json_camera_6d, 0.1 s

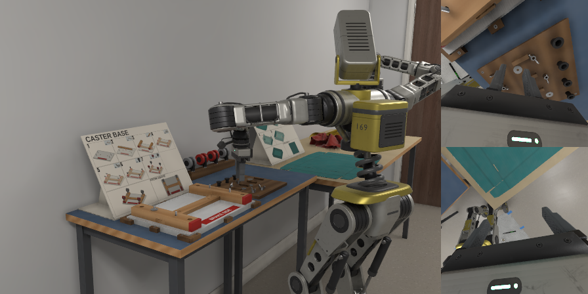R 692 -195 1976, 0 98 19, 84 -10 53, 110. L 77 117 1679, -1 98 19, -22 -18 96, 36. Base. Camera 506, 0 -98 -19
{"right": {"position": [0.692, -0.195, 1.976], "rotation": [-0.543, -0.164, 0.823, 0.839, -0.102, 0.534], "gripper": 0.110}, "left": {"position": [0.077, 0.117, 1.679], "rotation": [-0.974, 0.033, -0.222, -0.224, -0.184, 0.957], "gripper": 0.036}, "base": [0.000, 0.000, 0.000]}

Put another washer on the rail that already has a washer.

{"right": {"position": [0.692, -0.196, 1.975], "rotation": [-0.543, -0.165, 0.823, 0.839, -0.102, 0.534], "gripper": 0.110}, "left": {"position": [0.090, 0.122, 1.695], "rotation": [-0.964, 0.044, -0.263, -0.267, -0.191, 0.945], "gripper": 0.036}, "base": [0.000, 0.000, 0.000]}
